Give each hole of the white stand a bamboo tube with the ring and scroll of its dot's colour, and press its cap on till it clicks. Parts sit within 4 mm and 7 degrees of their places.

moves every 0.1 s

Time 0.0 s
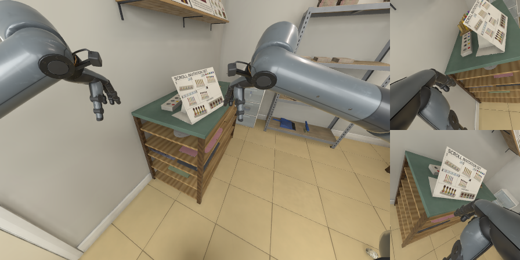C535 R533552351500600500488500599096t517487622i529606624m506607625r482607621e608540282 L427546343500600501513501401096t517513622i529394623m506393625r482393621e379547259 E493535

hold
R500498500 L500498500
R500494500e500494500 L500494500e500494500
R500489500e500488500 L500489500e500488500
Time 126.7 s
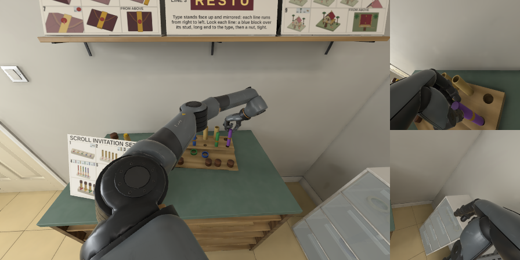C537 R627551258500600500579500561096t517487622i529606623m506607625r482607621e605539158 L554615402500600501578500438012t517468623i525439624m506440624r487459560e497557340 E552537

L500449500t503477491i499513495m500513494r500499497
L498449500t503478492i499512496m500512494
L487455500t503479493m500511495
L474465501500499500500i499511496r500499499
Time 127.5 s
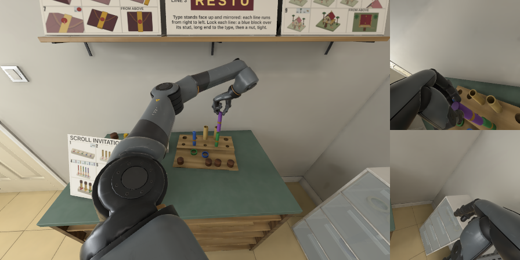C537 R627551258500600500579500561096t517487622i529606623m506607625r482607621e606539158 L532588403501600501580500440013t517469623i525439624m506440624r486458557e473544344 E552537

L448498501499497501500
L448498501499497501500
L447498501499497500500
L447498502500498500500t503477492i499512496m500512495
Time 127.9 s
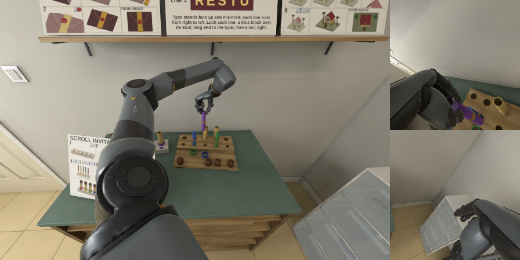C537 R627551258500600500579500561096t517487622i529606623m506607625r482607621e605539158 L509587403501600500582500443013t517469623i525439624m506440624r486458557e453541341 E552537

L447497502500498500500
L447497501499497501500
L448497501499497501500
L448498502500498500500
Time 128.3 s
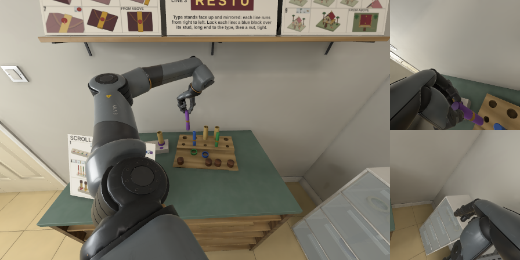C537 R627551258500600500579500561096t517487622i529606623m506607625r482607621e606539158 L485587404500600500584500446013t517468623i525439624m506440625r486458557e438535333 E552537

L448498502500498500500t502479492
L447497501499498500500
L448497501499497500500
L448498501500497500500
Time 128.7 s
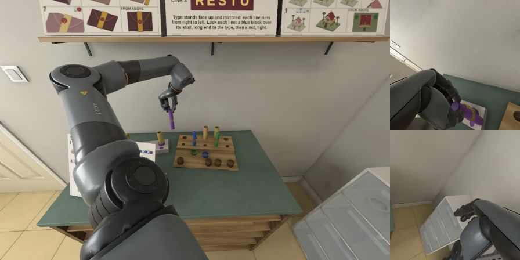C537 R627551258500600500579500561096t517487622i529606623m506607625r482607621e606539158 L462586405500600500586500449013t517469623i525439624m506440625r486458557e428528323 E552537

L451499501500498500500t503479493i499511497m500511495
L457502501500498500500
L473509501
L488514501t502480493
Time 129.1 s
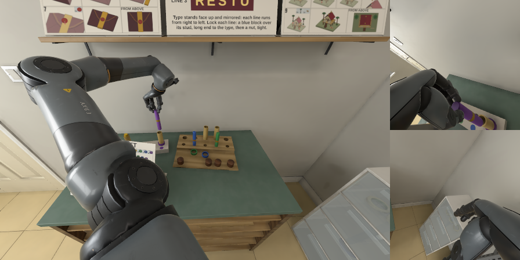C537 R627551258500600500579500561096t517487622i529606623m506607625r482607621e606539159 L445588406500600500587500451013t517469623i525439625m506440625r486458557e423523316 E552537

L498511501t502481493i499510496m500510495
L501506500t502482494
Li499509496
Lt503481494
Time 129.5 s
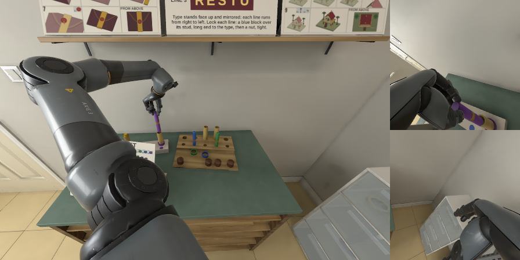C537 R627551258500600500579500561096t517487622i529606623m506607625r482607621e605539158 L444591405500600500587500451013t517469623i525439624m506440624r486458557e423524316 E552537

Lt503479492i499510496
Lt503477492i499511496m500511495
L500501500t503476491i499512496
L499504500500499501500m500512494
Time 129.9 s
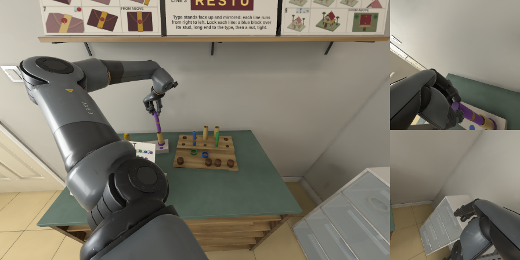C537 R627551258500600500579500561096t517487622i529606623m506607625r482607621e606539158 L444591405500600500587500451013t517469623i525439624m506440624r486458557e423524316 E552537

L498508500501499501500
L499509500
L500508500
L500509500
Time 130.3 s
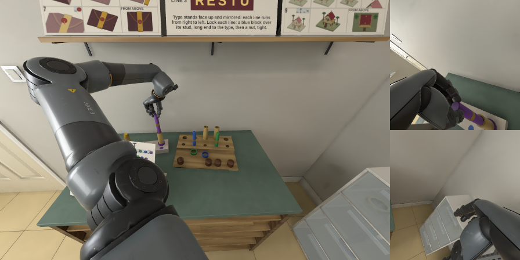C537 R627551258500600500579500561096t517487622i529606623m506607625r482607621e606539158 L443595406499600501588501452013t517469623i525439624m506440624r486458557e424524317 E552537

L500509500
L500506500
hold
hold
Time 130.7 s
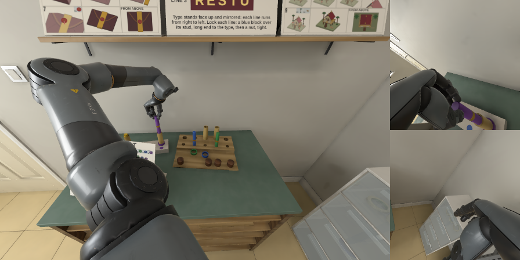C537 R627551258500600500579500561096t517487622i529606623m506607625r482607621e606539158 L443597406499600500588501452013t517469623i525439624m506440624r486458557e424525318 E552537

Lt503477492
L500501500
L500510500
L500521500
L500530500500500501500
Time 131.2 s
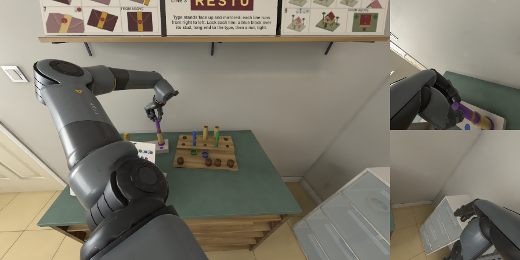C537 R627551258500600500579500561096t517487622i529606623m506607625r482607621e606539159 L443604406499600501588501452013t517469623i525439624m506440624r486458557e425525319 E552537

L500534500
L499534500t502478492i499511496m500511495
L499533500t502483494i499508497m500508496
L500527499t501494499i500503499m500503499
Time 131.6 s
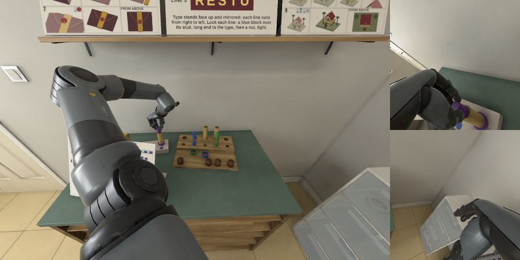C537 R627551258500600500579500561096t517487622i529606623m506607625r482607621e606539158 L443619406498600500588501452013t517469623i525439624m506440624r486458557e427529323 E552537

L500518499t500501500i500499500m500499500
L500509500t500501500i500499500m500499500
Lt500501500i500498500m500498500
Lt500502500i500498500m500498500
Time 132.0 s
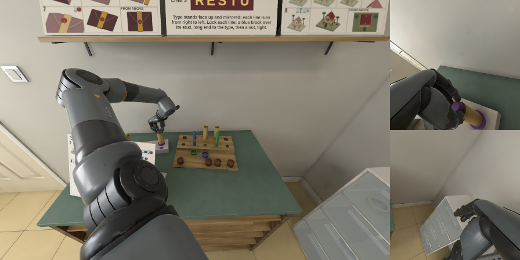C537 R627551258500600500579500561096t517487622i529606623m506607625r482607621e606539158 L443622406498600501588502452018t517471623i525436624m506437625r486458557e428531325 E552537

Lt500505500i501495500m500493500r500501502
Lt500505500i500495500r500501505
Lt500503500r500501505
Lr500501506
